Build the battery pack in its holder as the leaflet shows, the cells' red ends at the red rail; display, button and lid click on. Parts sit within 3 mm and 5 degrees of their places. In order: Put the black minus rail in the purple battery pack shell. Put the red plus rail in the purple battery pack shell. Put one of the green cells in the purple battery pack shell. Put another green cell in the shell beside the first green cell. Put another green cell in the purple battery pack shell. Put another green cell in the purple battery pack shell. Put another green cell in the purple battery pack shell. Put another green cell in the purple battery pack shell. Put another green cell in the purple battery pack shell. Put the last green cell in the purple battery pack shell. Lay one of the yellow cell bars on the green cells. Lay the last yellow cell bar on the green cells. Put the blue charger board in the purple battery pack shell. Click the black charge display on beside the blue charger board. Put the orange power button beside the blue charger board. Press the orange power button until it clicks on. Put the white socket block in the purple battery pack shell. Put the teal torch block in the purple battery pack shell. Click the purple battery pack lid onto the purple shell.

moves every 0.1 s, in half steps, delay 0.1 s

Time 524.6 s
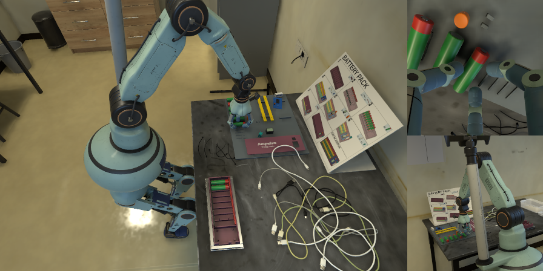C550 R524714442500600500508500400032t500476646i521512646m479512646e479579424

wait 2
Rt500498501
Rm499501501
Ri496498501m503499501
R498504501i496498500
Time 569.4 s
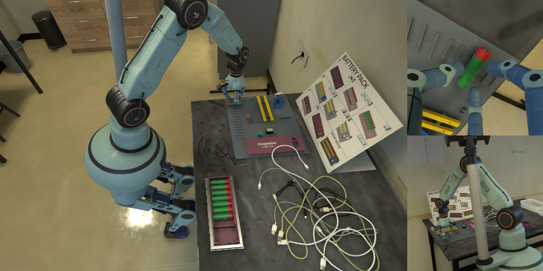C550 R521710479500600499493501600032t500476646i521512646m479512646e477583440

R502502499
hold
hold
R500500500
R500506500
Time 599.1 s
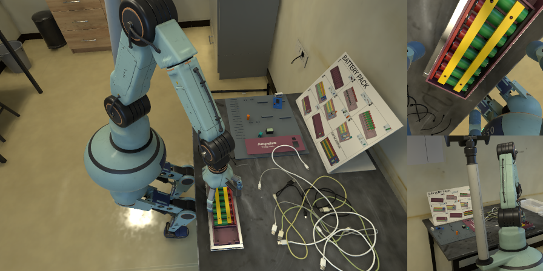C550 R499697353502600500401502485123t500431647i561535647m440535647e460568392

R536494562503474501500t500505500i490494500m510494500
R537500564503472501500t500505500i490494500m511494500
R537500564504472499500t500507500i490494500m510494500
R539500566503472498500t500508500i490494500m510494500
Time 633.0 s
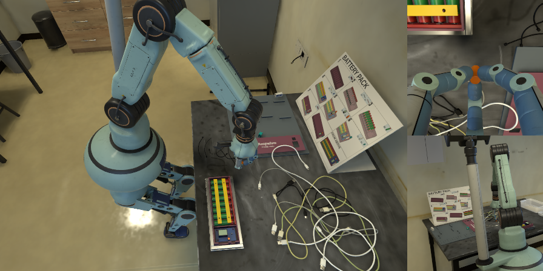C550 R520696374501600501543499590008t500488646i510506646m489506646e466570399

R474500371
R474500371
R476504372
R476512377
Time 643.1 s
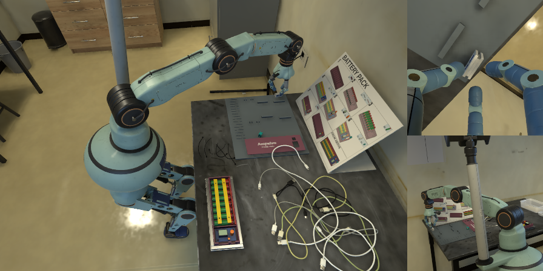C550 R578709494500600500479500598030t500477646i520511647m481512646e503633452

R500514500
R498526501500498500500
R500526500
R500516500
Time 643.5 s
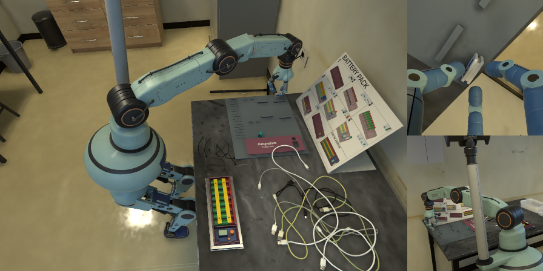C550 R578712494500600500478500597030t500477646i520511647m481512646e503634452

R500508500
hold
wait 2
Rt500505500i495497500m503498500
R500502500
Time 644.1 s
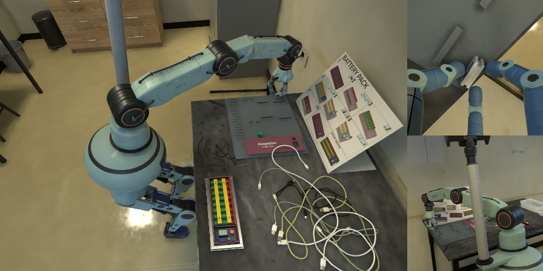C550 R578714494500600500478500597029t500477646i520511647m481512646e503635452

Rt500505500i495497500m503497500
Rt500504500i496498500m504497500
hold
R500498500t500502499i497498498m502499499
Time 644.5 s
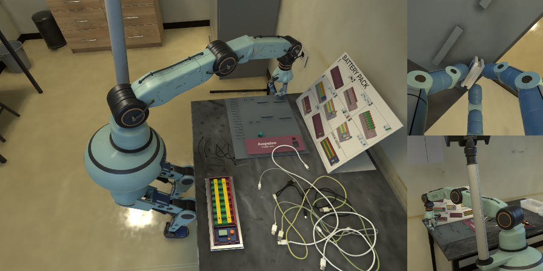C550 R578714494500600500478500597019t500483647i515509647m484509647e503635452

Rt500505497i493495496m505497497
R500498500
R500488500t500506498m504496498
R499472498t500506498i498496499
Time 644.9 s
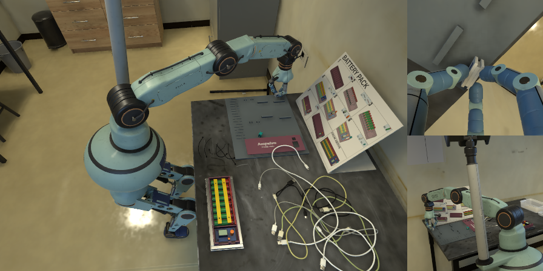C550 R578714494500600500478500597014t500483646i510507645m487509645e503635452

R495448489i499496499m501496499
R491430475498502501500i500496499
R477436448
R465454422499502503500
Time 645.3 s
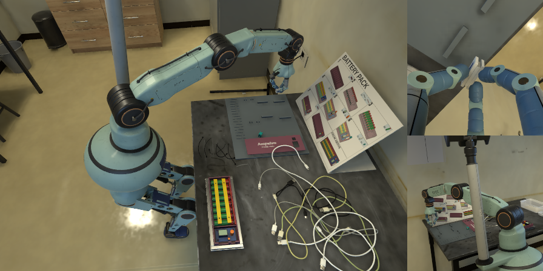C550 R577703491500600500478500598012t500483647i510507645m488508645e502626450

R456472397
R451490382499502503500i500495499m500496499
R448498378499504503500
R447500379498504504500
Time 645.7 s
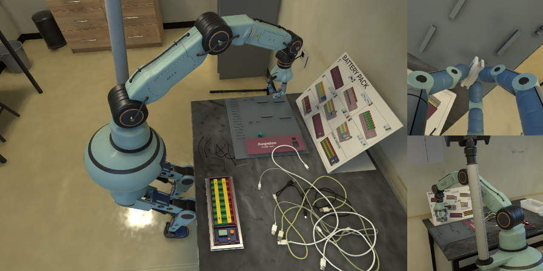C550 R568697470499600500480500598013t500483647i510507645m488508645e496602437

R446500378499502506500
R446500375499502506500t500507497i501496500m499496500
R447500377498504504500
R449500380
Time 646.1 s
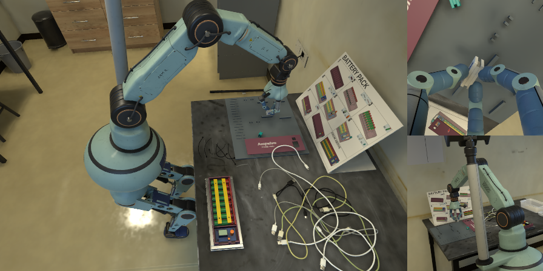C550 R557697444497600500482499598013t500483647i510507645m488507645e488588424

R447500377498502504500
R447498377498502504500
R448500378498504504500
R447500377498504504500
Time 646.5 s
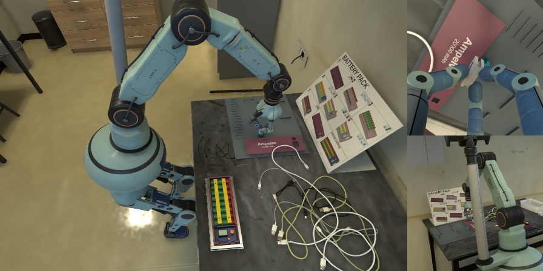C550 R546697417496600500484500599013t500483647i510507646m488507645e481580413

R448500378498502504500
R450500377498502504500
R450500377498504504500
R450500377
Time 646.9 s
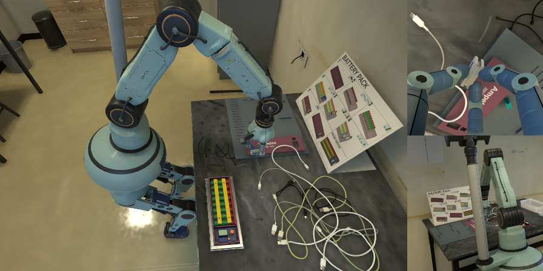C550 R534697391494600500486499599013t500483647i510507646m488507645e476576404

R448500378498502504500
R450500377498502504500
R451500379498504504500
R449500376498504504500
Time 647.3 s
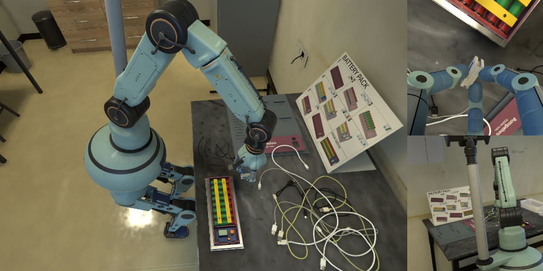C550 R523697364492600500488499599013t500483647i510507646m488507645e473575394

R448500374
R448502374498502504500
R450502377498502504500
R453508382498502504500
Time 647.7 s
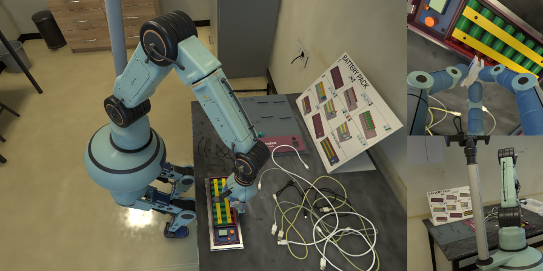C550 R510697334490599500491499600013t500483647i510507646m488507645e471578379

R460520399
R468530423497502502500
R482530454
R493522478
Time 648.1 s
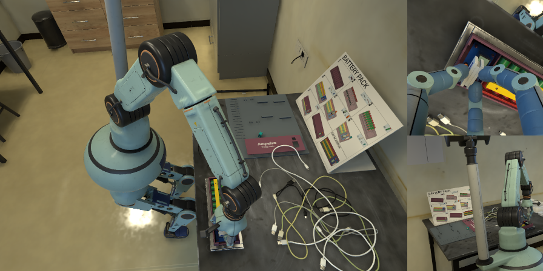C550 R503701316488599499492500600013t500483647i510507646m488507645e471582370

R499512491
hold
hold
hold
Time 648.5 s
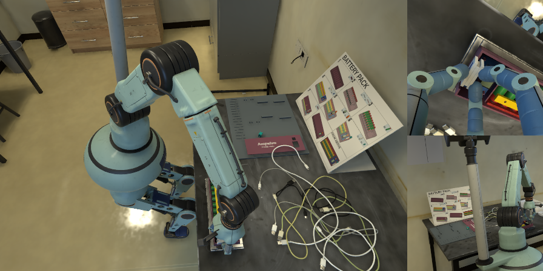C550 R502704313488599498492501600013t500483647i510507646m488507645e472584368

R501504502498502501500
R501508502494502502500
R501510502491502501500
R501510502
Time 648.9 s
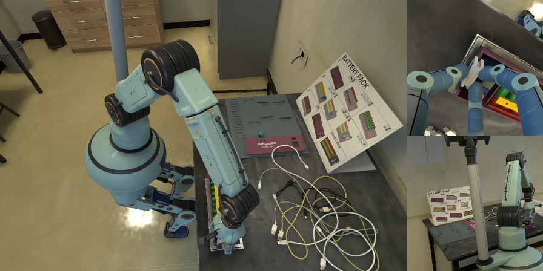C550 R502705313487599496493504600013t500483647i510507646m488507645e472585368

R501508502
R503506501
hold
R500502500502500492500
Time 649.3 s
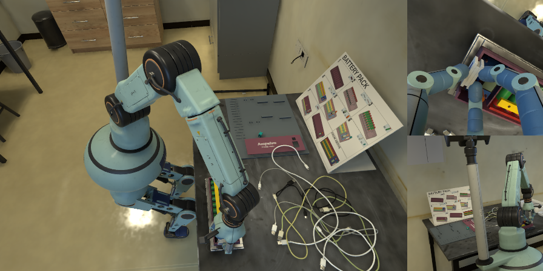C550 R502707313487599494494505600013t500483647i510507646m488507645e473585368

R497502499501500483500
R494502499501500483500
R496504501501500487500
hold
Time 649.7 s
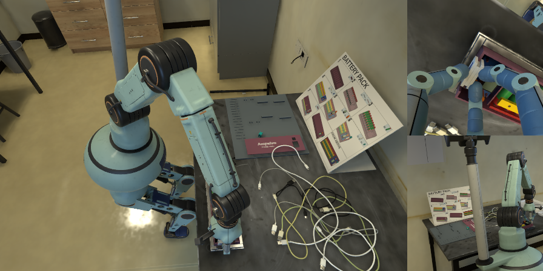C550 R502707313497600495494505600013t500483647i510507646m488507645e471583368

R500502500501500497500
hold
hold
Rt500506497i500496499m499497499
Rt500502499i500499500m500499500
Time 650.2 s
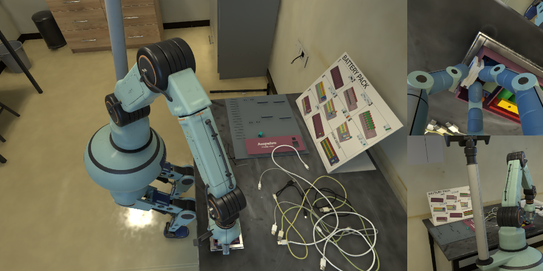C550 R502708314499600495494505600013t500483647i510507646m488507645e470583368

R501498497t500499500i501500500m499500500
Rt500497500i503502500m497502500
Rt500495500i505502500m495502500
Rt500495500i508504501m494503501
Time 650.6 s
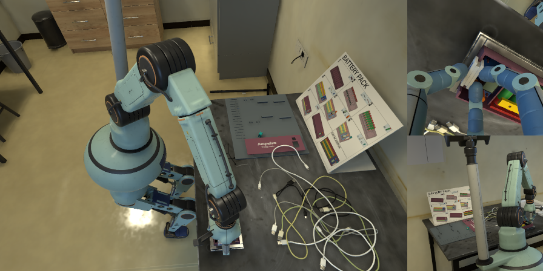C550 R502707313499600495494504600016t500481647i511508645m487508645e470583368

Rt500498500i506503501
hold
hold
R500496500i501500500
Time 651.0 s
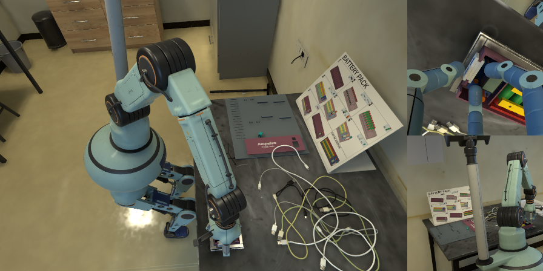C550 R502707313499600495494505600028t500477647i518511646m482511646e470583368

R500492500
R501482504
R503474512500502500500
R512460533500506500500
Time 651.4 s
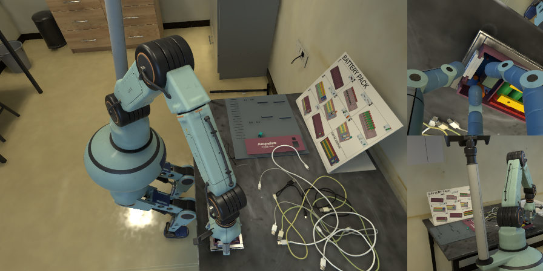C550 R502704314499600495495505600028t500477647i519511646m482511646e469582369

R523450557500510500500
R533462586502512499500
R542482607502516499500
R548494619503518501500
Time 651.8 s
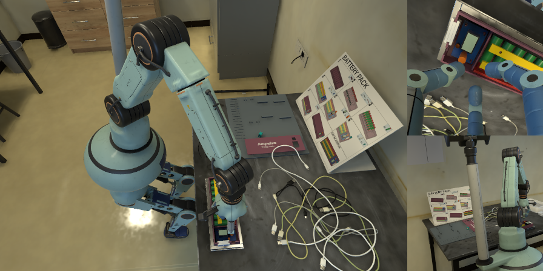C550 R509696332500600495504505600028t500477647i519511646m482511646e467574382

R548498624503520501500
R548500624502520499500
R549502626503520498500
R548500624503520498500
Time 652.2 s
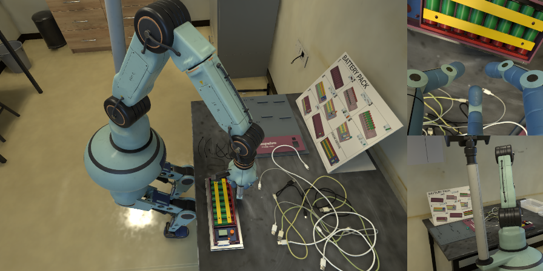C550 R518696355499600496517504598028t500477647i519511646m482511646e468572391

R549500626503520498500
R550500627503520498500
R548502624504520499500
R549502626504520499500
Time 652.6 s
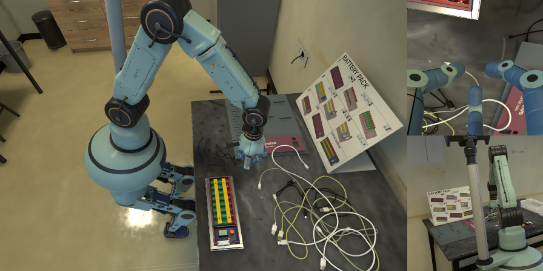C550 R528696382500600497532503595028t500477647i519511646m482511646e469571401

R549504626504520499500
R552514626503520498500
R550530623503518498500
R546546613503518498500
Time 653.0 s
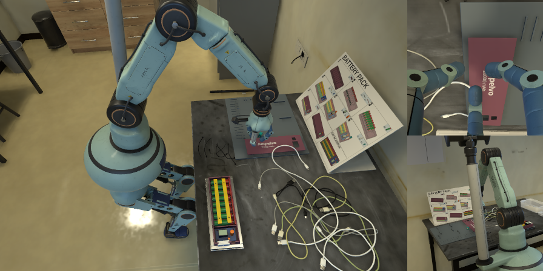C550 R538698409500600498545502589028t500477647i519511646m482511646e475574409

R539554599503516501500
R527546566503510501500
R518534541503506498500
R508516519
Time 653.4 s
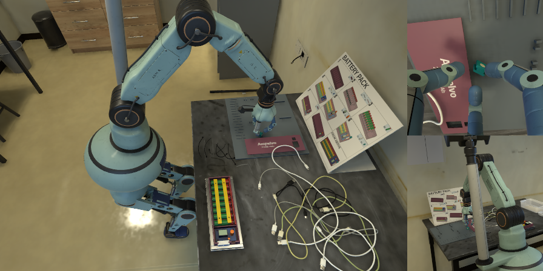C550 R545707427499600499554501584028t500477647i519511646m482511646e485583417

hold
R500502500
R502502499500500500500
hold
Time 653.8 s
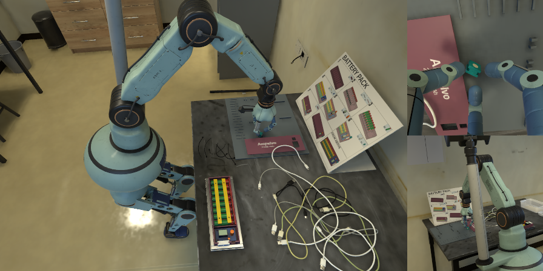C550 R546709429500600500554500584028t500477647i519511646m482511646e486584418

R500502500
R500512500
R503524501500498500500
R503524501
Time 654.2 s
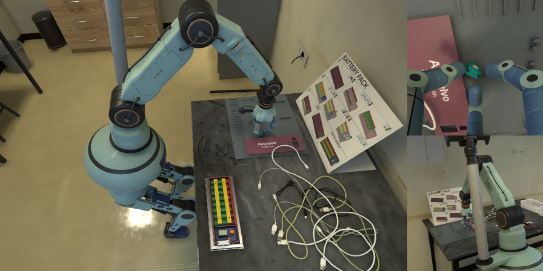C550 R546710429500600500554500584028t500477647i519511646m482511646e487585418

R500518500500498500500
hold
hold
hold
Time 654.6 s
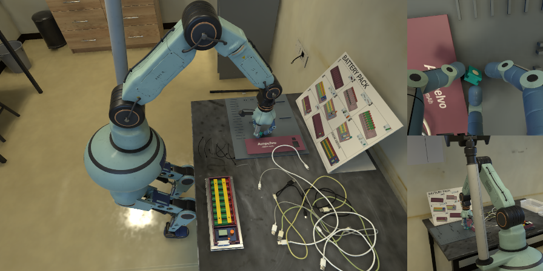C550 R546713429500600500553500585028t500478647i519511646m482511646e489587419

R500502500
hold
hold
R502502496t500502500i498499500m501499500
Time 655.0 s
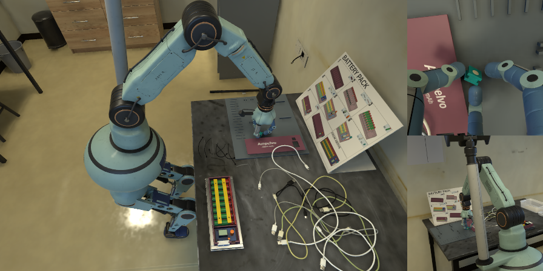C550 R546714429500600500553500585028t500478647i519511646m482511646e489587419

R503502493t500505500i492495500m508495500
R504502495t500505500i496497500
Rt500505500i496497500m504498500
Rt500505500i497498500m503498500
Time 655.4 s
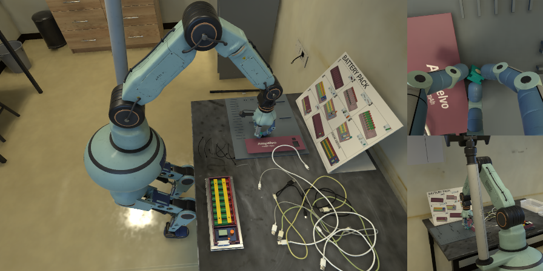C550 R547714428500600500553500585016t500483646i514508647m487507647e489587418

R500500500t500501499i498499499m502499499
Rt500503498i494497497m506496497
R500498500t500504498i493496496m507496496
R500488500t500504498
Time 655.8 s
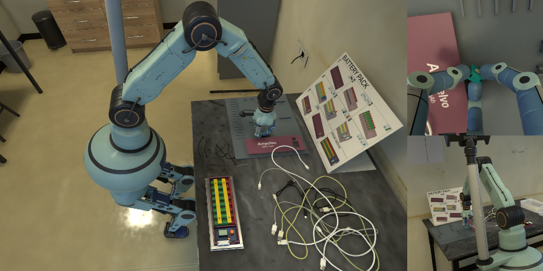C550 R547714428500600500553500585013t500485646i513507646m488506646e489587418

R499472498i494497497
R496448491500502500500
R492430477500506500500
R484436451499512503500
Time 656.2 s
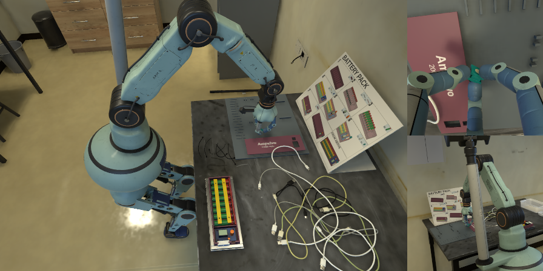C550 R546705426500600500554500584012t500485646i513507646m489506646e485584417

R476454424499518506500
R469474398499524506500
R462490381499528506500
R461498375497528507500
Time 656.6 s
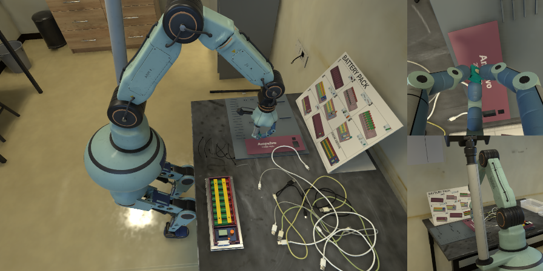C550 R541697408497600500566502575012t500485646i513507646m489506646e478577411

R462500377497528507500
R461502375496530508500
R459502373496530508500
R459500373496530508500
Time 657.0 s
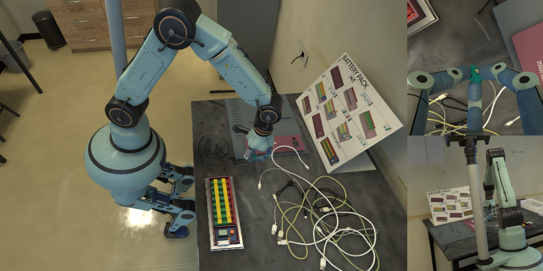C550 R532697381492600500581506559012t500485646i513507646m489506646e476576401

R461500375494528506500
R459502376494528506500
R459502373494530506500
R461500372493530507500
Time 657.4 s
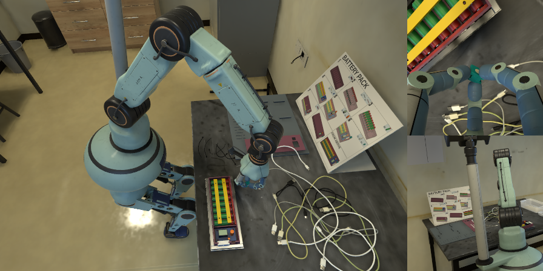C550 R523697354488599500591511540012t500485646i513507646m489506646e475577391

R462500374493528507500
R461504375493528507500
R462508381493528504500
R469520403493522504500
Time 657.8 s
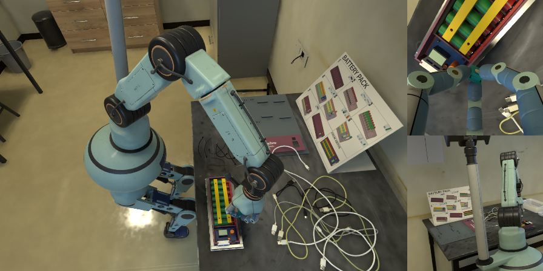C550 R514697327483599499597516519012t500485646i513507646m489506646e476582378

R478532426493516504500
R486532454495510503500
R493522478
R498512494
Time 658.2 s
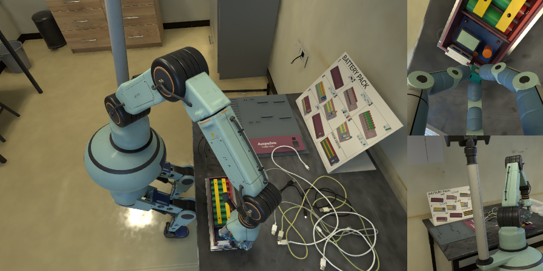C550 R510703313481598499598519508012t500485646i513507646m489506646e477589368

hold
hold
R500500500
hold
R500504500500502500500
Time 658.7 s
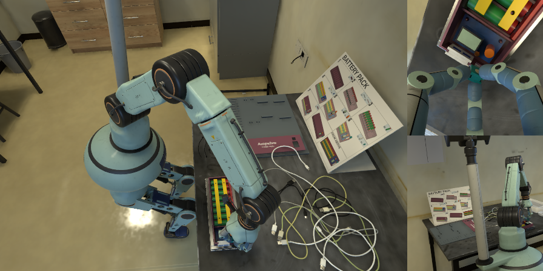C550 R510704313481598498598519508012t500485646i513507646m489506646e477590367

R500510500502504499500
R499512498
R501508497t500503499i493498497
R503506501
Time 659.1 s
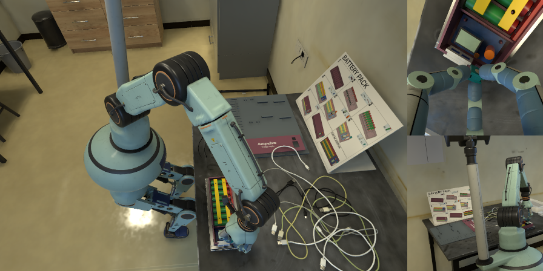C550 R510706313481598499598519506012t500485646i513507646m489506646e478591366

hold
R503502501501500497500
R500502500502500484500
R493502500503500472500
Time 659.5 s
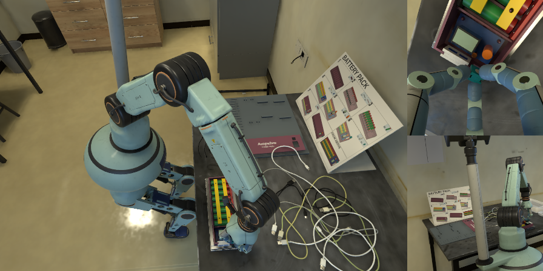C550 R510707313483599499598517506012t500485646i513507646m488506646e478591366

R490504499503500472500
R494506499501500480500
hold
hold
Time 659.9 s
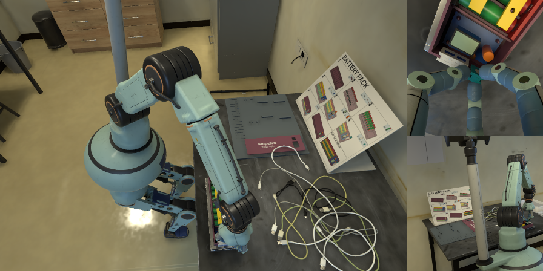C550 R510708313501600501600499506012t500485646i513507646m488506646e473587365

hold
Rt500502499i495498498m505499498
Rt500501499i498499499m502499499
R499500498t500499500i501501500m499500500
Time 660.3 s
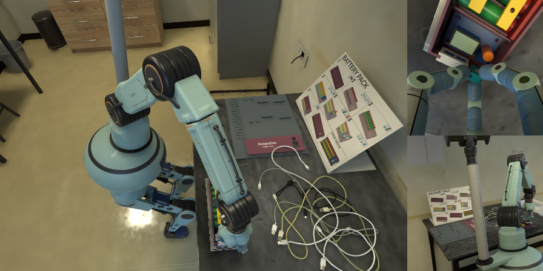C550 R510707313501600501600499506013t500485646i513507646m488506646e473587365

Rt500497500i503502500m497501500
Rt500497500m497502500
hold
Ri502501500m497502500
